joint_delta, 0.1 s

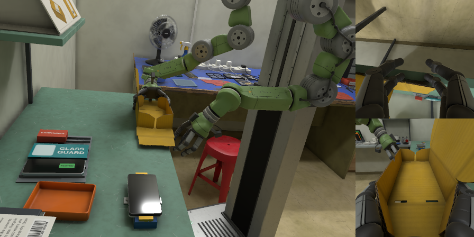R joints 47 -18 66 14 113 -138 16, 387 -225 873, 28 92 -27, 96 -28 1, 126, tips 19 -69 147, 18 75 143, -18 76 144, -18 -70 147. L joints -19 -55 53 89 24 -62 -73, 389 67 832, 50 -27 -82, 31 94 -13, 45, tips 18 30 147, 18 -31 147, -18 -30 147, -18 30 147. Torso joints 773. Base. Camera 870 924 1336, -44 -82 -38, -90 42 13

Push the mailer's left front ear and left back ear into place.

R495502501502487497502486t500541504i500438504m500438503r500557500 L549506533495608419462501t500500500i500500500m500500499r500500499 B500500500
